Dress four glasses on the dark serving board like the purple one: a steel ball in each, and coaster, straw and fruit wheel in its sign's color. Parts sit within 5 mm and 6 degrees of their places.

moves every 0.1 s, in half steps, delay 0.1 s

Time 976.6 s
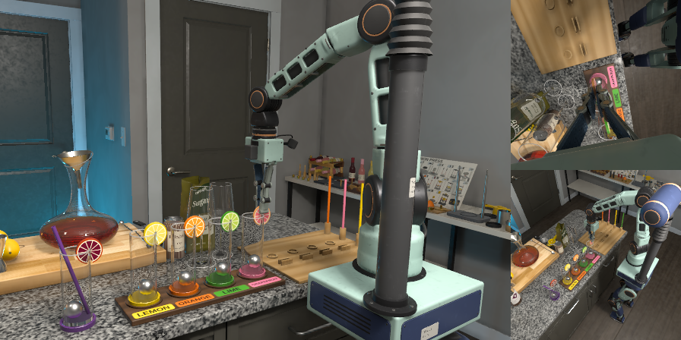C509 R506569530500600500557500418004e567458479

hold
hold
hold
R502502501500500500516
hold
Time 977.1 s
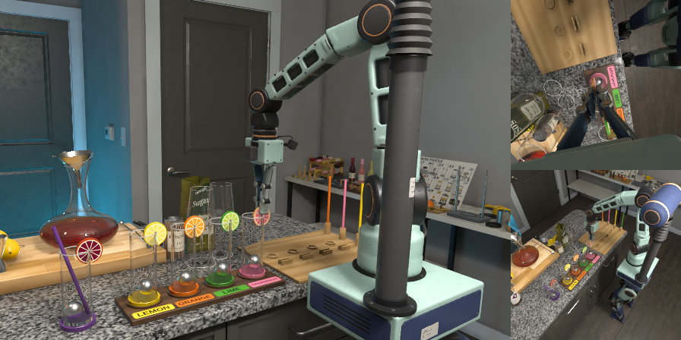C509 R507569530499600500557500418005e567458480

hold
hold
hold
hold
R505466503
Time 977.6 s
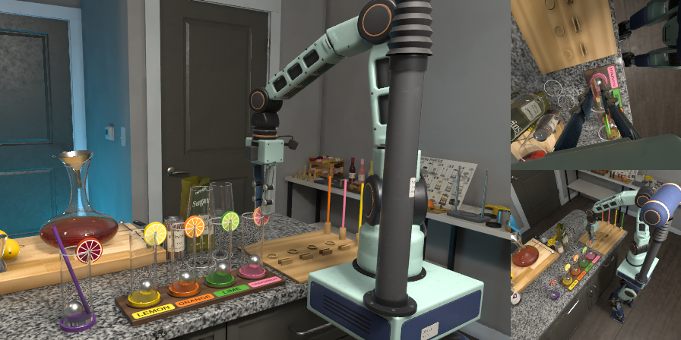C509 R507569530499600500557500418021e567458480

R515434509
R542430527500500500503
R568446550500500500503
R583468564
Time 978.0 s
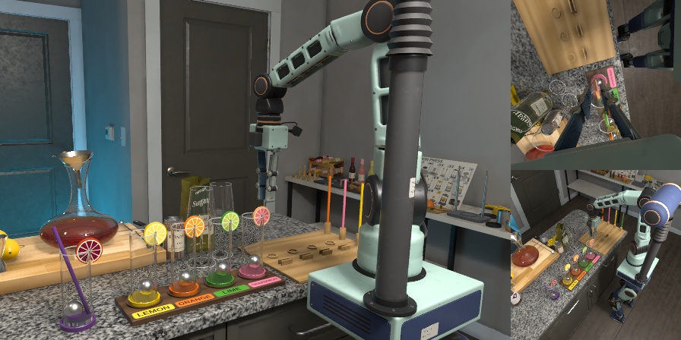C509 R511558533499600500557500418024e567458472

R589486565
R593492567
R592494569
R590496568
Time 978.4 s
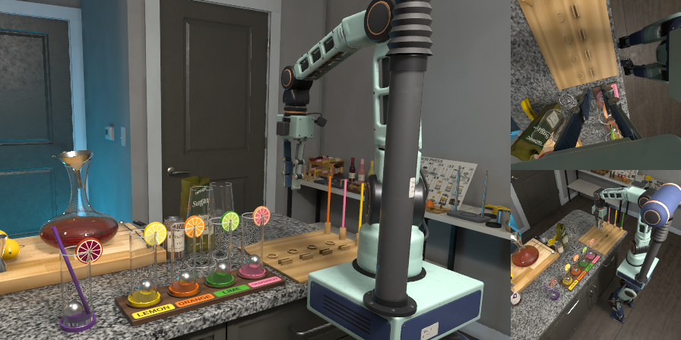C509 R529554547499600500557500418025e569458473

R591496566
R593494567
R589494565e529508545
R591494566
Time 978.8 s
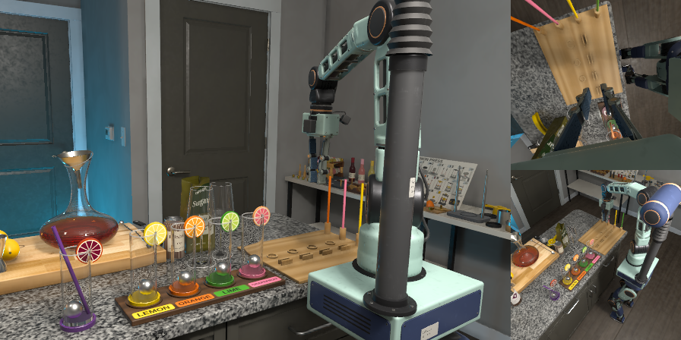C509 R549553562498600499557500418025e572458481

R593494567501500498500
R589494565
R591496566
R591498566
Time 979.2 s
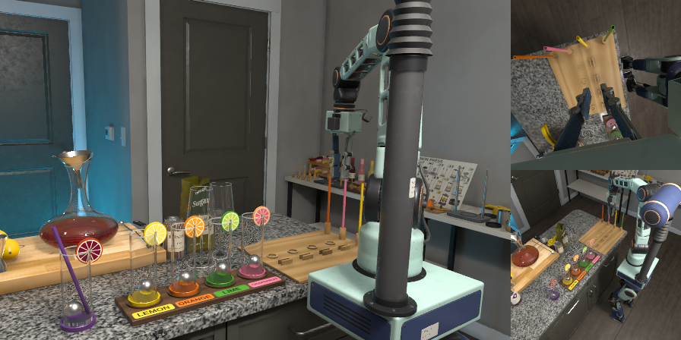C509 R568551577499600499557500418025e579461492

R586502563e542526555
R568520550e538524546
R547534535
R524526519
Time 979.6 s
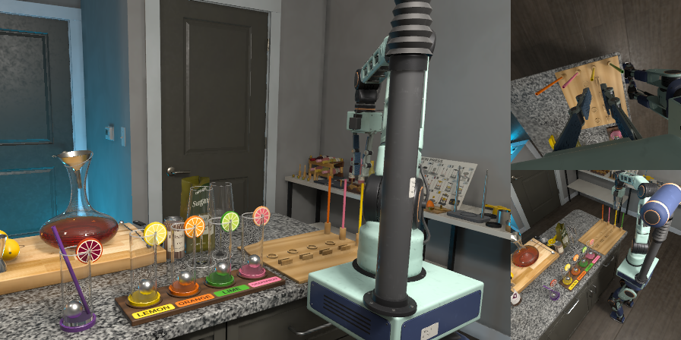C509 R586553590499600499557500418025e588466504

hold
R498500499
hold
hold
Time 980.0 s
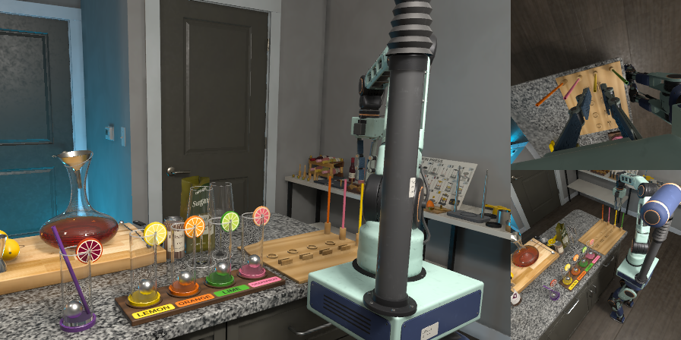C509 R589556593499600500557500418025e590468507

hold
R496526502
R492550505
R493554503
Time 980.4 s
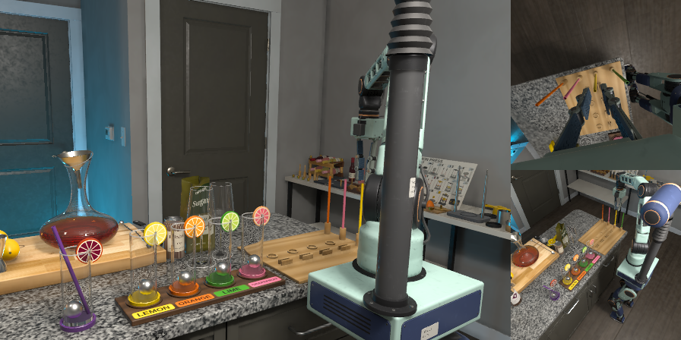C509 R589558593499600500557500418025e590468507

R497538501
R501520498
hold
hold
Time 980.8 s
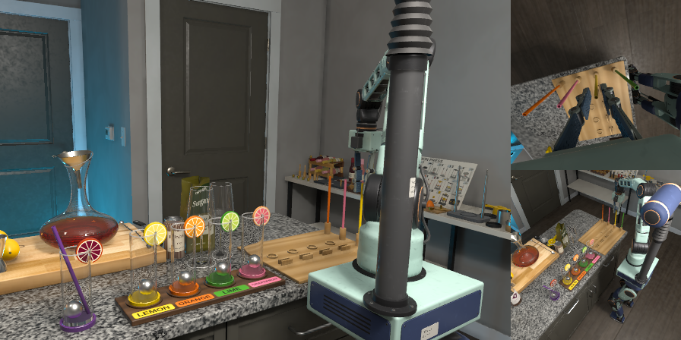C509 R588567593499600500557500418025e590469509

hold
R500500500500500500475
hold
hold
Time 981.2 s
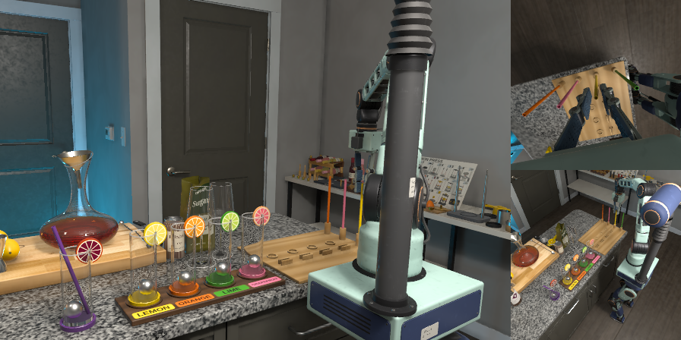C509 R588567593499600500557500418019e590469509

hold
hold
hold
hold
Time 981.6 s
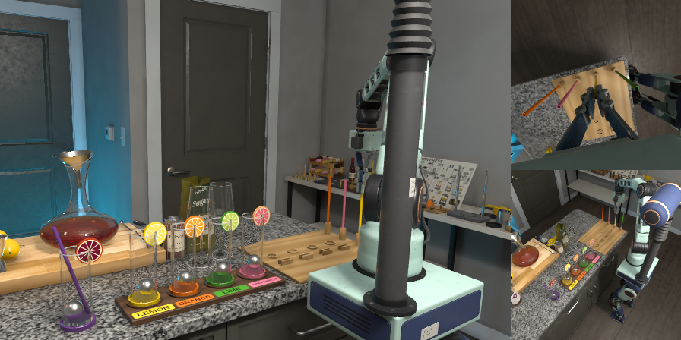C509 R588567593499600500557500418006e590469509

hold
R500462500
R500422500
R498398496
R495392497e494492483
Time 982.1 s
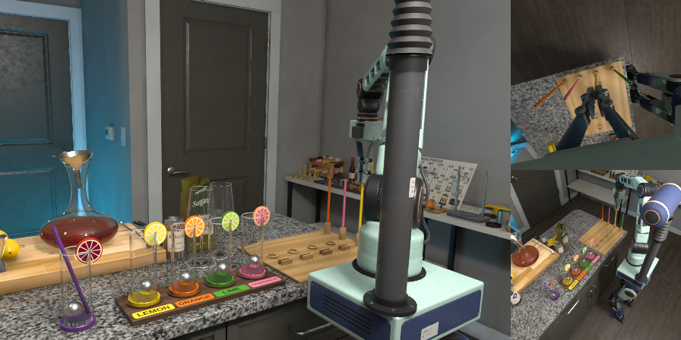C509 R588556593499600500557501418006e589468507

R486394489
R475396480
R453408465
R436424455
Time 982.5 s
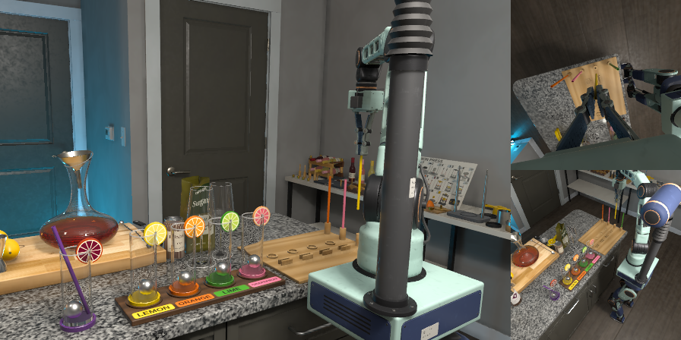C509 R584533590499600500557501418006e586466502

R422444444
R416468438
R411482435
R408490436
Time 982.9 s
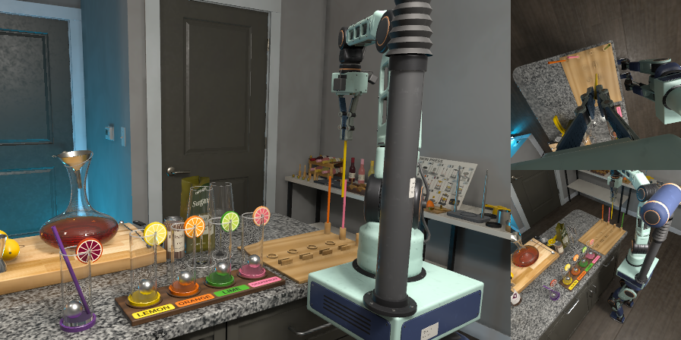C509 R567522577500600500557500418006e579461492

R411494435
R409494434
R407492433
R408492436
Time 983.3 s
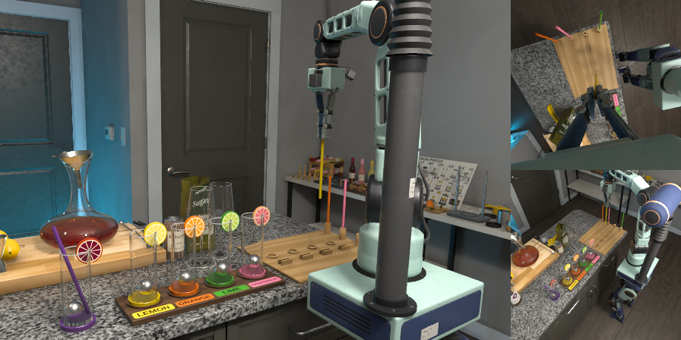C509 R547521563500600500557500418006e572458479

R410494437
R412494436
R409494434
R409494434
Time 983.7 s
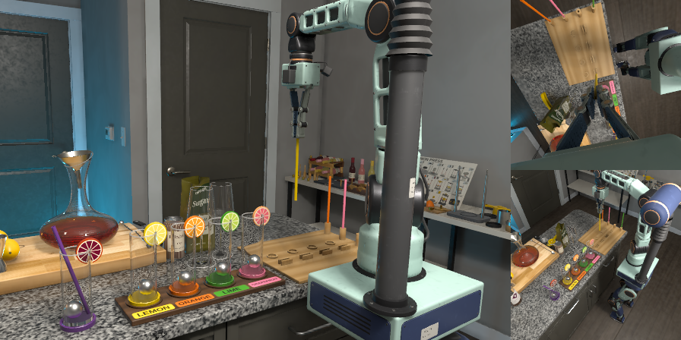C509 R528519548500600500557500418006e569458471

R408494436
R410494437
R409494434
R411494435
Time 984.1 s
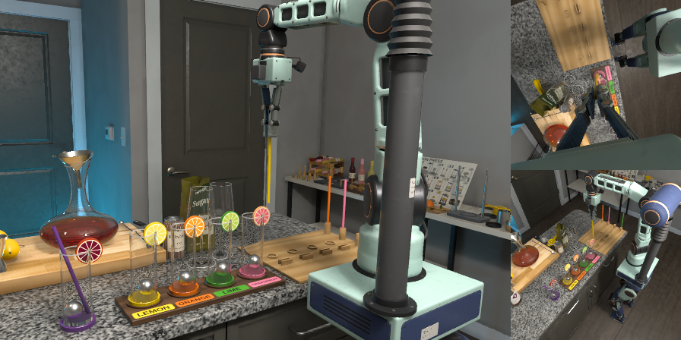C509 R508518533500600500557500418006e567458469

R409492434
R408492436
R410494437e486506562
R410494437e479512574
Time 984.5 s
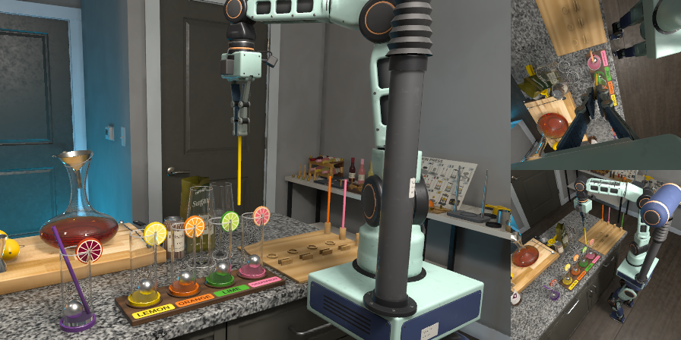C509 R489516519501600500557500418006e565458475

R411494438
R408494436
R407494433
R410496437
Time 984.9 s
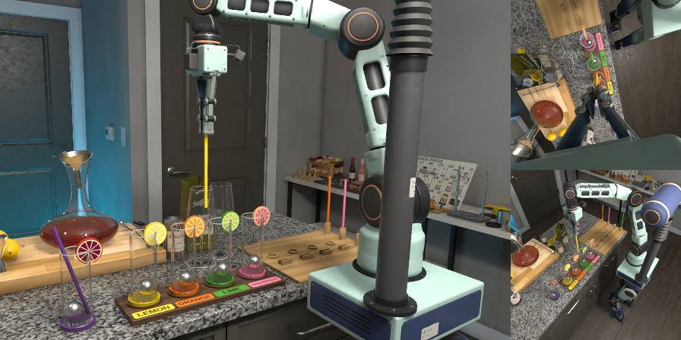C509 R469515504500600500557500418006e556462491

R411494435
R407494433
R407502433499500502500e398548495
R414512437e404550485
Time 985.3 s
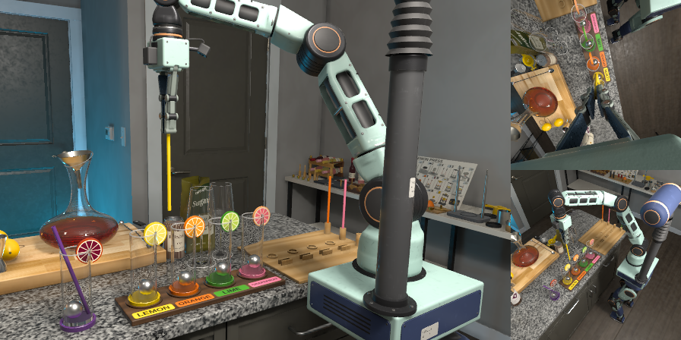C509 R449514490500600500557500418006e536470495

R438536456
R463552473
R485536491
hold
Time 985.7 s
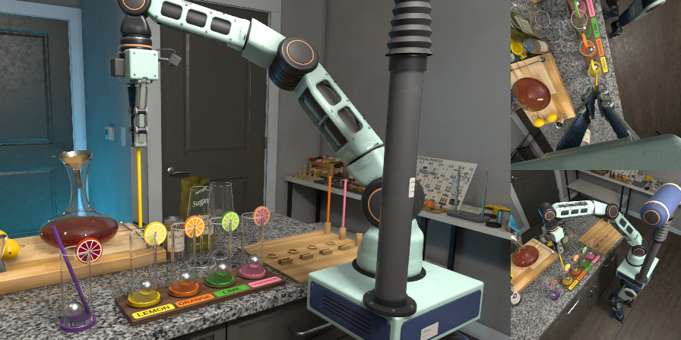C509 R438522481500600500557500418006e521478492

hold
hold
R506532494
R511568490
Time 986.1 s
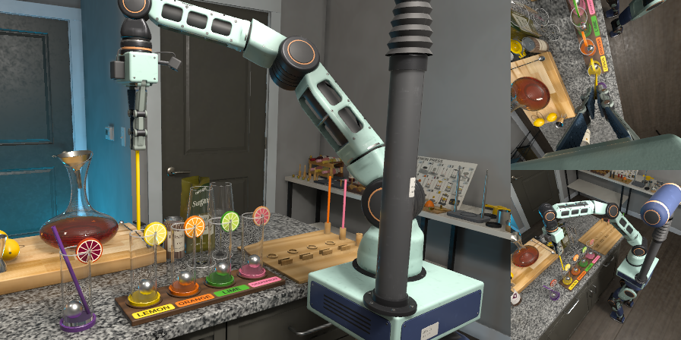C509 R438523480499600500557500418006e521478492

R509588493
R502594497497500501500e512502526
R496598500496500500500e501512529
R495592501496500500500e495516525
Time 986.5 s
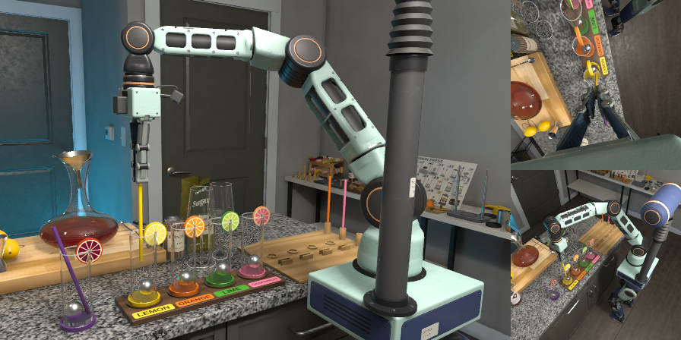C509 R439542479500600499557499418006e526476496

R497570501
R500542500
R500526500
R500520500
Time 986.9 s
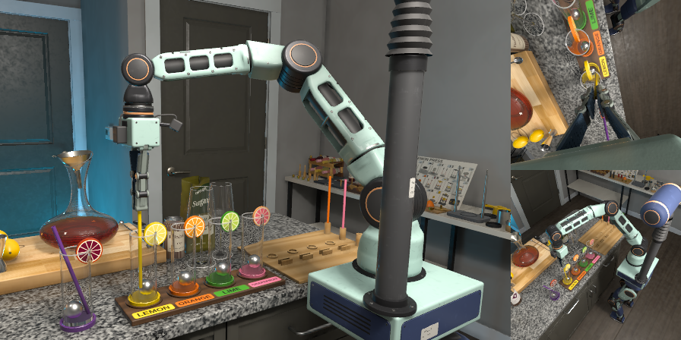C509 R439556479500600497557498418006e525479500

R500520500498500499500
R500516500
R503512499499500497500
R506508501500500496500
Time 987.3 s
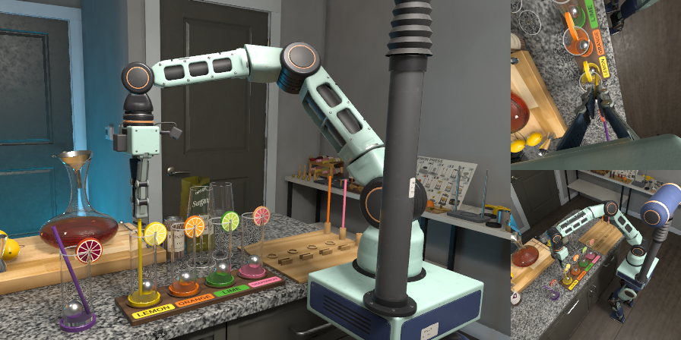C509 R439560479501600497557497418006e524480501

R499504502500500496500
R490504501500500496500
R486504501
R485504502502500501500
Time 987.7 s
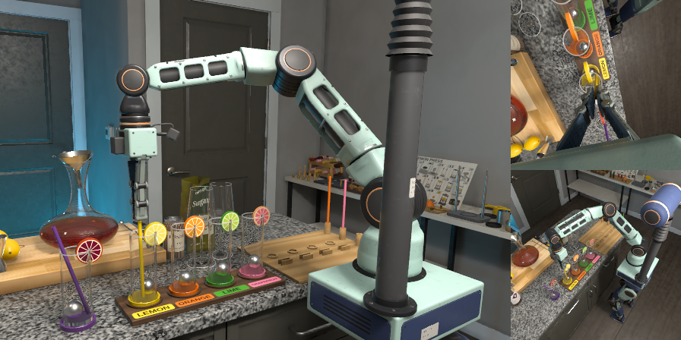C509 R438561479504600497557495418006e521481501

R489502503503500502500
R491502499506500501500
R491504495509500501500
R494504494512500500500
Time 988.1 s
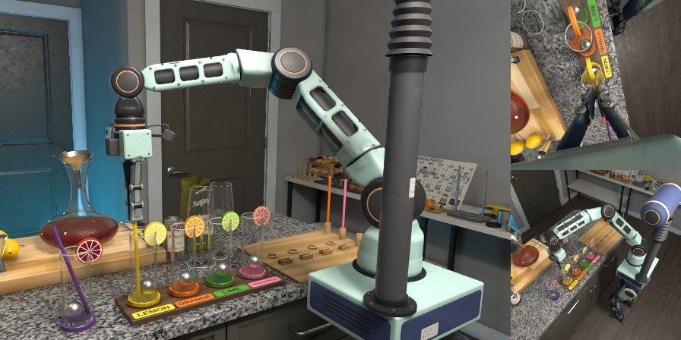C509 R436561479503600500557498418006e519483499

R497504498
R499502502504500500500
hold
hold
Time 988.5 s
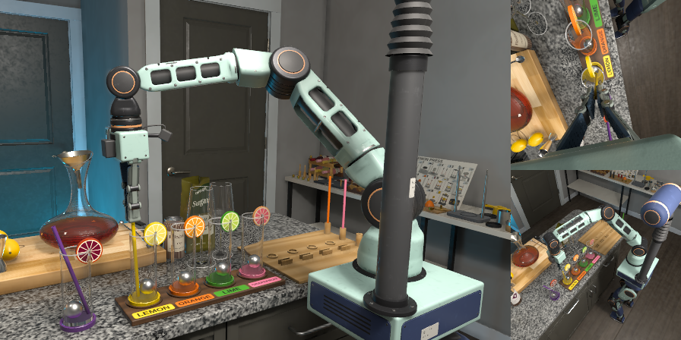C509 R435561479503600504557502418007e518483497

R500502500501500498517
hold
hold
R500500500
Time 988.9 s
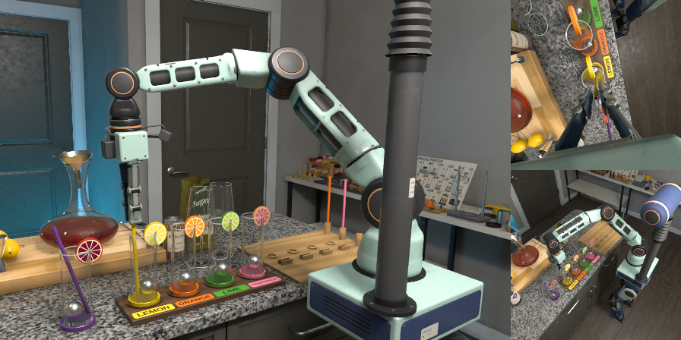C509 R435562479504600505557502418023e517483497

hold
hold
R500464500
R507430504e514486497
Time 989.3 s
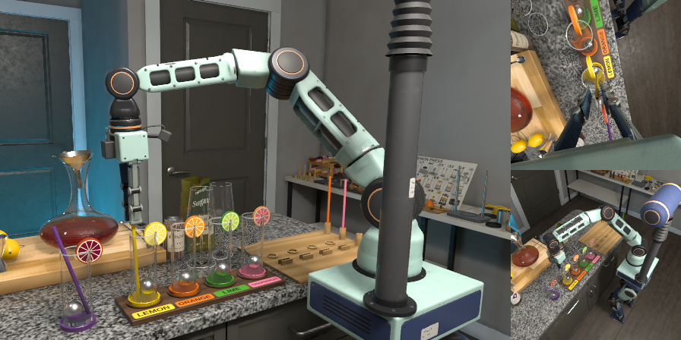C509 R435561479504600505557502418024e517483497

R533432527e540472507
R560454555e568460519
R579478570e584456522
R582494573499500502500e589458516
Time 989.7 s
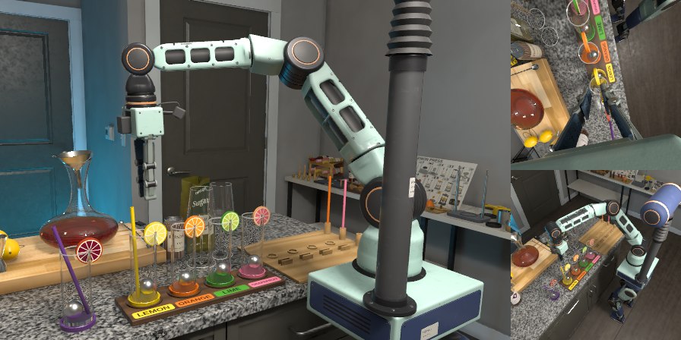C509 R443549487503600505557502418024e526477498

R584502574e588460508
R582500573498500499500
R581500574
R581502572
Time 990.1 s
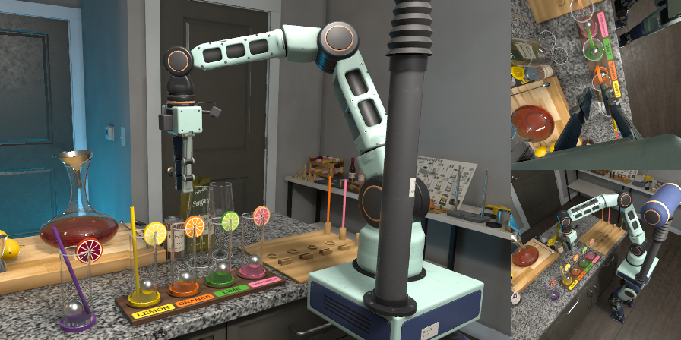C509 R461549503502600504557502418024e545468500

R584502574e566478479
R582500573498500499500
R581500574
R581500574500500500500
